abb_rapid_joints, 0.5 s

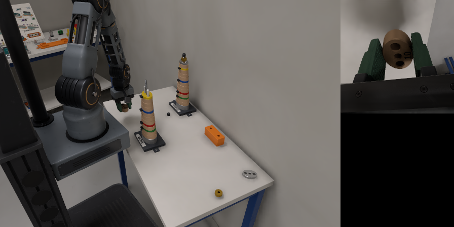R joints -33 23 142 0 15 -52, 294 151 79, 0 0 -100, -100 9 0, 38. Torso joints 476. Base. Camera -155 -781 723, 51 65 -56, 79 -62 0
MoveAbsJ [-32.9,23.2,141.8,-0.3,14.8,-51.8], vmax, fine, tool0;
g_MoveTo 38.2;
Set_torso [475.7];
Set_base [0.0,0.0,0.0];

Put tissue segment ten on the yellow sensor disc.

MoveAbsJ [-31.9,19.1,142.7,-0.3,18.1,-52.7], vmax, fine, tool0;
g_MoveTo 32.9;
